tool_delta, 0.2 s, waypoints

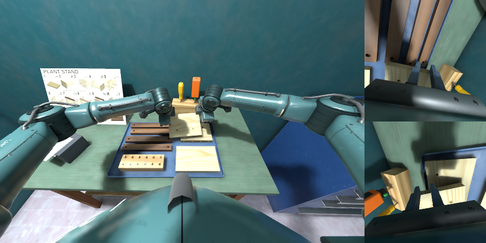R 98 430 458, -7 91 42, 9 42 -90, 25. L -81 430 439, -4 90 42, -11 -43 90, 25. Base. Head 0 45. Camera 518, 0 71 71, 100 0 0

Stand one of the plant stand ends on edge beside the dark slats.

R444486490525490491499 L533502483475502492499 B500500500
